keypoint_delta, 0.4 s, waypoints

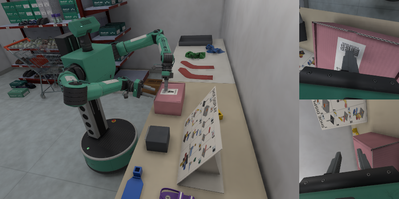R -34 577 939, 93 24 -26, -24 97 6, 40. L 57 627 1058, -11 90 -41, 24 43 87, 0. Base. Camera 1524, -5 55 83, 100 9 0

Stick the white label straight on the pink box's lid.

R501501500 L502480502503505512497494489 B500500500
